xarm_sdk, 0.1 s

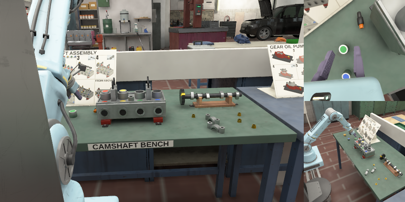R 692 102 100, 54 -23 -81, -40 -92 -1, 47. Base. Camera -208 -170 395, 94 -4 -34, -5 -100 -2
arm.set_servo_cartesian([691.6, 101.6, 100.4, -179.1, -35.9, -24.2])
arm.set_gripper_position(549)
base.move(0.0, 0.0, 0.0)

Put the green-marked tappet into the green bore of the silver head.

arm.set_servo_cartesian([695.2, 125.0, 82.2, -179.4, -37.7, -17.1])
base.move(0.0, 0.1, 0.0)
